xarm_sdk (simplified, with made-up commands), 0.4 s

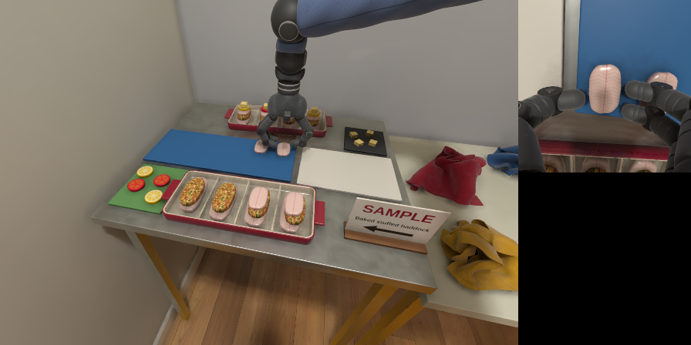R 765 -111 32, -1 0 -100, 19 98 0, 44, tips 0 -34 158, 15 32 160, -15 32 160. Base. Head -2 41. Camera 140 -7 474, 75 -3 -66, -4 -100 0
arm.set_servo_cartesian([765.5, -111.2, 32.4, -179.9, -0.3, 169.0])
arm.set_gripper_position(244)
arm.move_thumb(0.0, -33.9, 158.4)
arm.move_index(15.2, 32.2, 160.3)
arm.move_middle(-15.2, 32.2, 160.5)
base.move(0.0, 0.0, 0.0)
head.move(-2.3, 41.4)

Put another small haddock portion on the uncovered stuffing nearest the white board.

arm.set_servo_cartesian([764.9, -111.8, 18.1, -180.0, -0.4, 168.5])
arm.set_gripper_position(242)
arm.move_thumb(0.0, -33.8, 158.4)
arm.move_index(15.2, 32.3, 160.2)
arm.move_middle(-15.2, 32.6, 160.4)
base.move(0.0, 0.2, 0.0)
